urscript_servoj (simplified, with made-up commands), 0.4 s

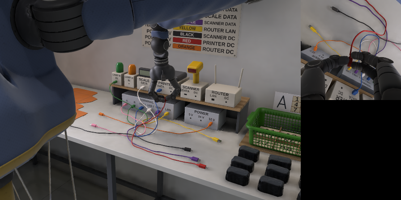R joints 106 47 -119 121 -70 -8 50, 669 -271 171, 13 -5 -99, -38 92 -10, 4, tips 0 -16 158, 15 9 160, -15 12 160. Torso joints 774. Base. Camera -550 -763 662, 85 39 -35, 42 -91 0
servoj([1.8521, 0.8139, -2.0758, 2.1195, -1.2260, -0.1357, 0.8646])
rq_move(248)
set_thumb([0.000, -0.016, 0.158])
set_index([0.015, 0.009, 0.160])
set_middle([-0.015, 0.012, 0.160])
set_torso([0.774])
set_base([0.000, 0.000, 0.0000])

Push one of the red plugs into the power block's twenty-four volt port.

servoj([1.7841, 0.8574, -2.1300, 1.9912, -1.1993, -0.1955, 0.9493])
rq_move(255)
set_thumb([0.000, -0.003, 0.151])
set_index([0.015, 0.000, 0.154])
set_middle([-0.015, 0.000, 0.154])
set_torso([0.773])
